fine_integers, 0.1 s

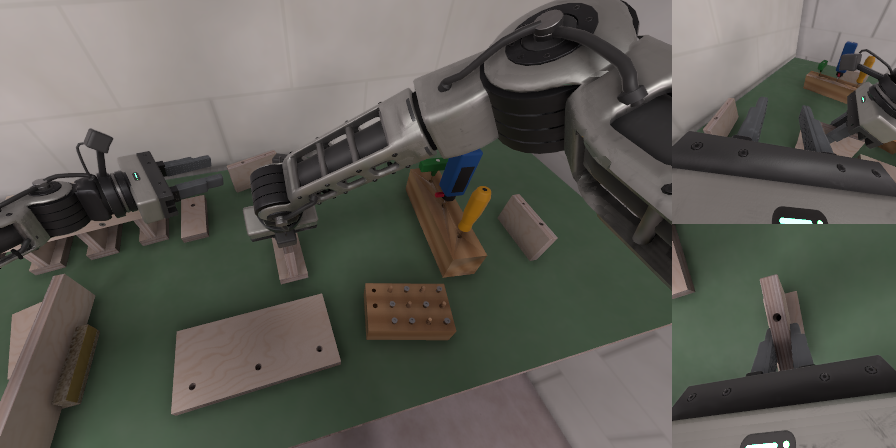R 466 106 94, 40 13 -91, 30 -96 -1, 17. L 511 227 211, 61 -77 -18, -79 -59 -14, 42. Base. Head 0 50. Camera 117 1 538, 64 0 -77, 1 -100 0
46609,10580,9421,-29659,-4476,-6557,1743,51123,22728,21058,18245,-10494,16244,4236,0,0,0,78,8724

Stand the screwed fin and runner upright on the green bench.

46606,10581,7919,-29665,-4511,-6614,23,51127,22677,21052,18241,-10496,16242,4236,2,-4,0,97,8720
